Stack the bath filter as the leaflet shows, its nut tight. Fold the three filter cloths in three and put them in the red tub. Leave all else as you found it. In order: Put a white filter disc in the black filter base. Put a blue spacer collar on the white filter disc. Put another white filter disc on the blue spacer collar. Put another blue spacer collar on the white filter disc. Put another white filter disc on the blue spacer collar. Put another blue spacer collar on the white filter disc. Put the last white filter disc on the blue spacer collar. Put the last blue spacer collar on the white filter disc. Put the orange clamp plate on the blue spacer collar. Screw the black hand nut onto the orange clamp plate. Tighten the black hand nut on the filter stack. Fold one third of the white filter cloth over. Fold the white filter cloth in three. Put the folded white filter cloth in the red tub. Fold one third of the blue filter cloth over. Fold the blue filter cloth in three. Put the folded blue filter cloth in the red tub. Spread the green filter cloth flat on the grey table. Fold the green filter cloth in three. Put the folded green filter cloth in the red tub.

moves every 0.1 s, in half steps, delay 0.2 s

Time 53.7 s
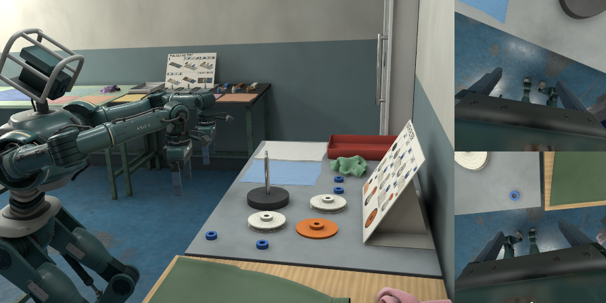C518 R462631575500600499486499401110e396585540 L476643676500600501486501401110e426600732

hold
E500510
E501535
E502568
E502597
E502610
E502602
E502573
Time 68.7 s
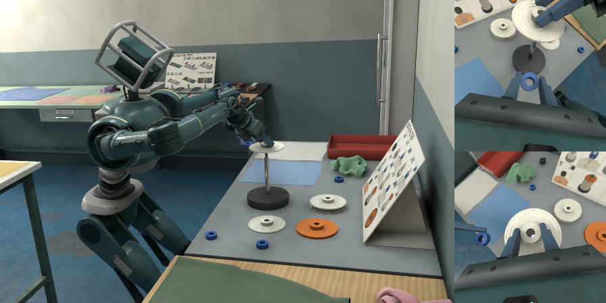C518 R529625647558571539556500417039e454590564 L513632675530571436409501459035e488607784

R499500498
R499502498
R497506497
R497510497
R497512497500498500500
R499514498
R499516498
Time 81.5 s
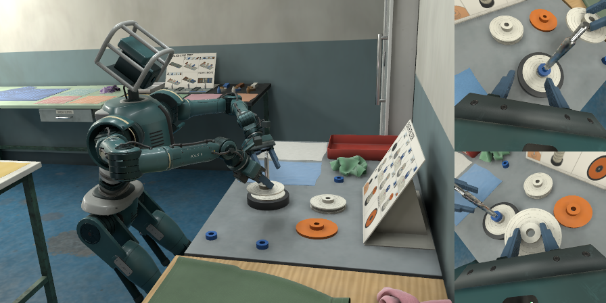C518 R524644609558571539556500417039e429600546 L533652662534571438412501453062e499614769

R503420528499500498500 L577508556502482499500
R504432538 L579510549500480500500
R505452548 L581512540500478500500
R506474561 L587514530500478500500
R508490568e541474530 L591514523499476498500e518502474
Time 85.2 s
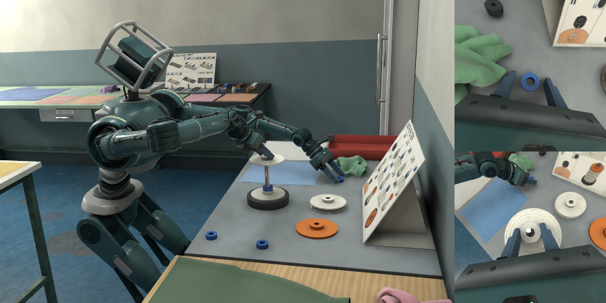C518 R528637646558571539557499417039e454589563 L600674683562570464450500413054e507624748

R499542498
R499544498 L500500500500500500496
R499544498
R501546498 L500500500500500500496
R501542498
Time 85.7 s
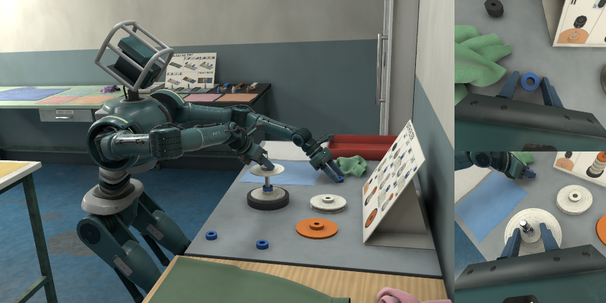C518 R528648646558571540557500418039e455595563 L600674683562570464450500414046e507624748

R501536498 L499500498500500500496
R501532498
R501526498 L500500500500500500496
R501520498
R501514498 L500500500500500500496
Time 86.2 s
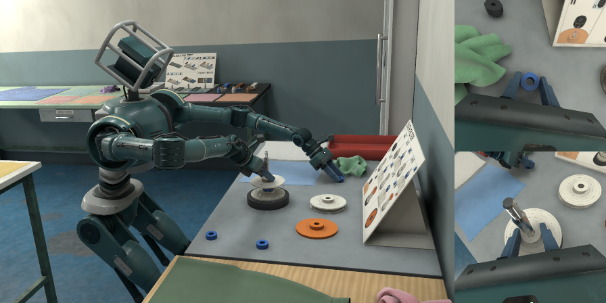C518 R528658646558571540557500418039e456601563 L600674683562570464450500414035e507624747

R501508498
L500500500500500500496
hold
hold
R501500498498500501527
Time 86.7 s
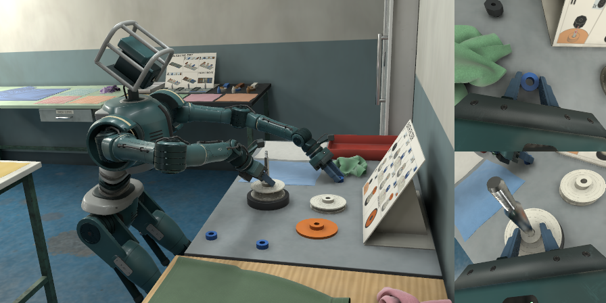C518 R528660646558571540557500418039e456602563 L600674683562570464450500414034e507624748

hold
R500498500500500500500
hold
hold
hold
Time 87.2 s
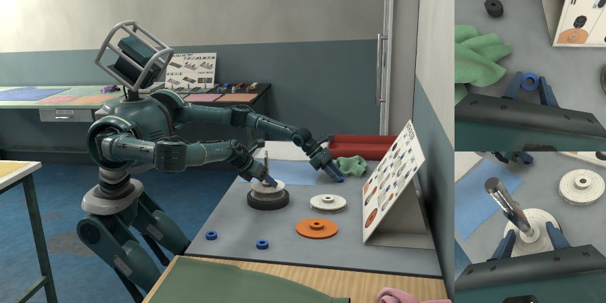C518 R528660646558571540557500418066e456602563 L600674683562570464450500414034e507624748

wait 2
R495496497 L500496500
R490490494 L499488498
R484480488e484482488 L499474498
R477472483e477474483 L495462497500504500500
R474468480 L488448493501510502500
R473468478 L479438485501518502500
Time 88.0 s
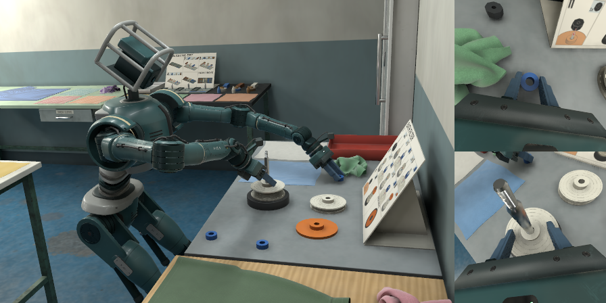C518 R526657644558571540557500418066e453599560 L600670683562570464449500414034e507621749

R486470471 L471426479500524500500
R502476460 L463422477500528500500e496466524
R523486446 L461418477500530500500
R539494436 L460420475501532502500
R549498429 L460418474501532502500
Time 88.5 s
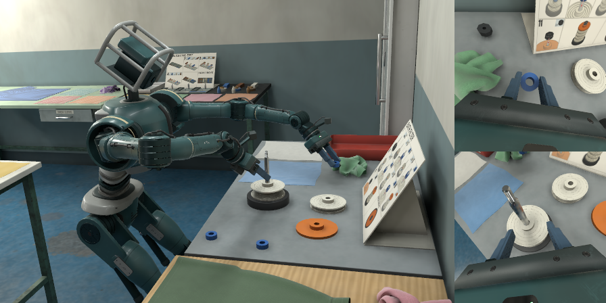C518 R522650636558571540557500418066e445595555 L592653678553570453434500425034e506614754

R552500426 L460420474500532500500
R554500425 L460418475500532500500
R554500430 L458422476501530502500
R555502444e514512507 L455430473500526500500e499470496
R560506463500498500500e529514517 L451446472500522500500
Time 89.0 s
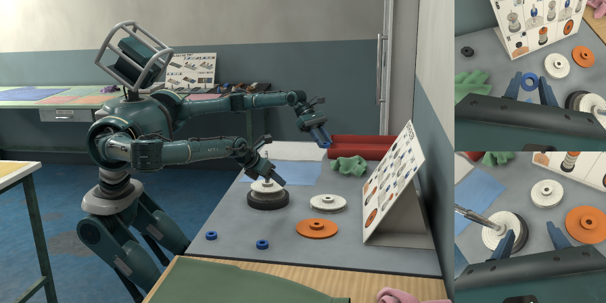C518 R536649617558571540556500417066e443598553 L582631672538571440415500447034e507608754

R566512492e548516531 L444468469501514502500
R571520518498500501500e560514544 L437484465
R574522536498502501500 L432496462500502500500
R574524544 L430498463
R575526546 L429500461
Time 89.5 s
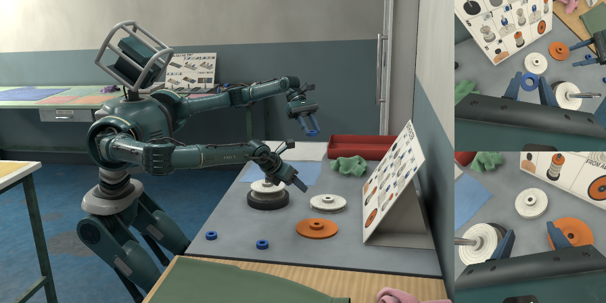C518 R553653613558571540557500418066e455602562 L567621664529572436409500459034e506603756

R572526545 L429502461
R565524542500502500500 L429502461
R555524537 L430502463499502502500e501488496
R546522531 L429502461
R533518524 L429500461
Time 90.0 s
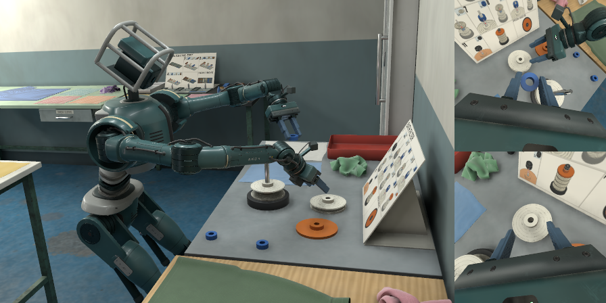C518 R571659624558572539556500417066e470610580 L549622654529571436409501459034e505602756

R523514517 L432502462
R515510510 L437504465
L449506472
L464508481
L480508489
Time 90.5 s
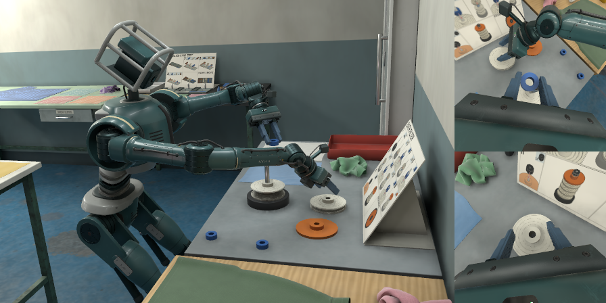C518 R578663629558572539556499417066e474613588 L531623645529571436409500459034e507600753

L493508496
hold
L500502500
hold
hold
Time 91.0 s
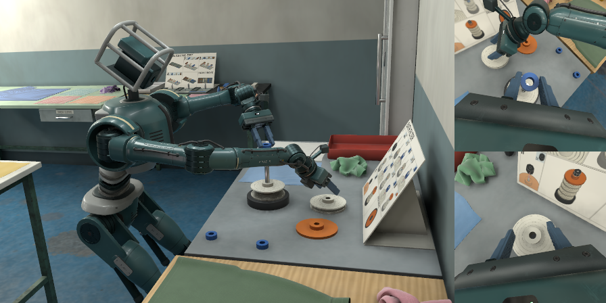C518 R578663629558572539556499417066e474613588 L528624643529571436409500459034e507600752

R500504500 L501502502
R502510499 L499504502
R502518499 L499506504499500498500
R500524500 L499510504
R500526500 L499514504
R501524502 L499518504
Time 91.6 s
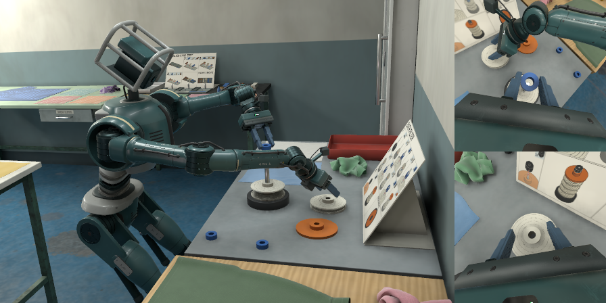C518 R578666629558572539556499417066e474615589 L527626643529571436409500459034e507601753

R501520502 L501522502
R500514500 L501524502499500498500
R499510498 L500522500
R499506498 L500520500e499504504
R500504500 L500518500
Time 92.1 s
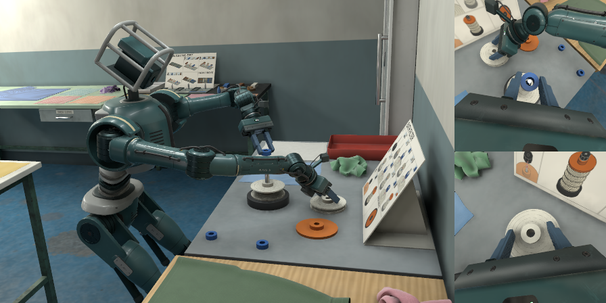C518 R578670629558572539556499417066e474618590 L527631644530570435409501459034e507603754

R502502499500498500496 L500516500
L500520500
R500500500500500500496 L500524500
R498500501500500500496 L500530500
R500498500500500500496 L500534500
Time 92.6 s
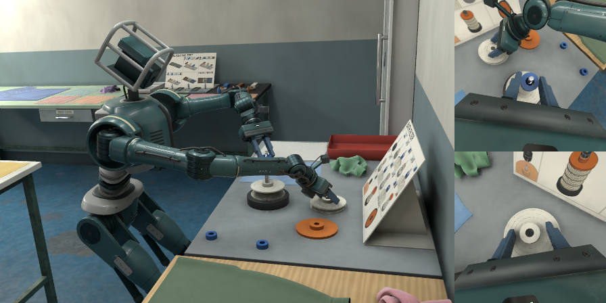C518 R578671629558572539557499418059e474619591 L528636644530570435409501459034e506605754

R500500500500500500496 L500540500
R500500500500500500496 L500544500
R500500500500500500496 L501544502
R500500500500500500496 L501542502
R500500500500500500496 L500540500
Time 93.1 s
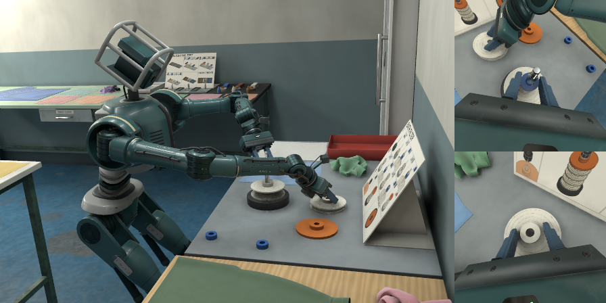C518 R578671629558572539557499418050e474619590 L528647644530570435409501459034e506612754

R500500500500500500496 L500536500e499512498
R500500500500500500496 L500526500
R500500500500500500496 L501518502
R500500500500500500496 L500512500
R500500500500500500496 L500508500
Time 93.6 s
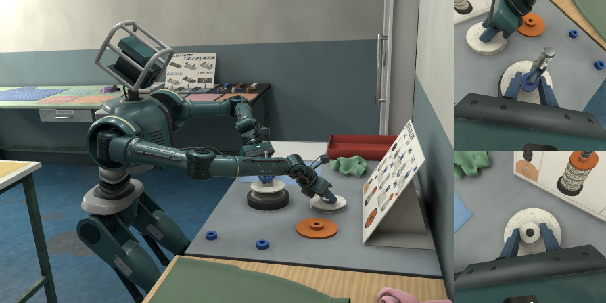C518 R578671629558572539557499418039e474619590 L528655644530570435409501459034e506615755

hold
R500500500500500500496
hold
hold
L500502500500500500527
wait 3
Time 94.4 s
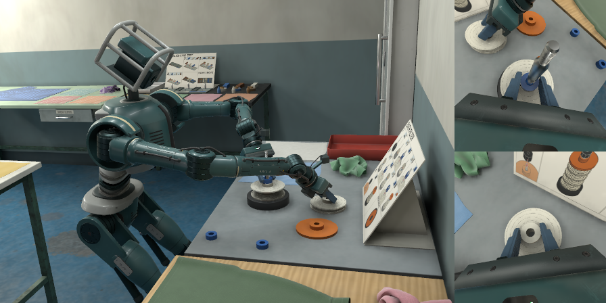C518 R578671629558572539557499418039e474619590 L528656644530570435409501459041e506616755

hold
hold
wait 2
R500494500 L497494505
R500488500 L495488512
R500474500e503478495 L491478519
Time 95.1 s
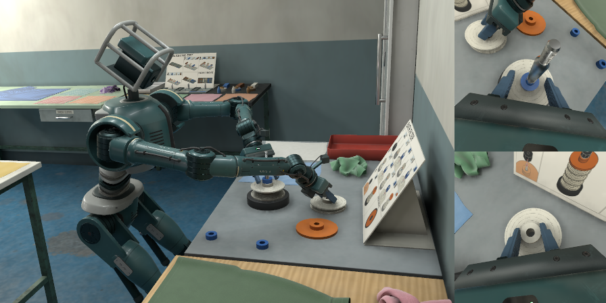C518 R578671629558572539557499418039e474619590 L528656644530570435409501459061e506616755

R498464501 L488472526
R494446502 L487466530
R487436506 L486464533
R483424507 L483464538
R481418507 L480466543
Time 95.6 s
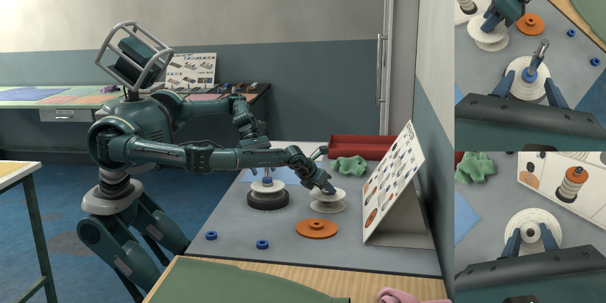C518 R577662629558572539557499418039e474613588 L525649650530570435409501459061e504613760

R481412507e487440481 L476468550
R480412510e488444485 L475468552e470478550
R480412510e484450486 L474468557501500502500
R480414510e485452490 L474470557
R476420511 L475472554
